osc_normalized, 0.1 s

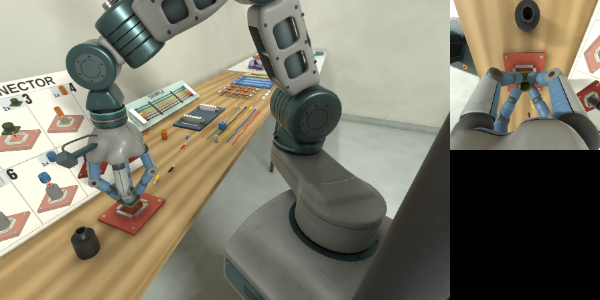R 387 262 64, 0 0 -100, 95 -32 0, 23, tips 0 -20 156, 20 0 157, 0 22 157, -22 0 157. Base. Camera -52 361 405, 66 -56 -51, -64 -77 1

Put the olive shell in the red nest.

[0.000, 0.001, -0.039, 0.000, 0.000, 0.000, 0.90, 0.000, 0.000, 0.000, 0.000, 0.000, 0.000, 0.000, 0.000, 0.000, 0.000, 0.000, 0.000, 0.000, 0.000, 0.000]
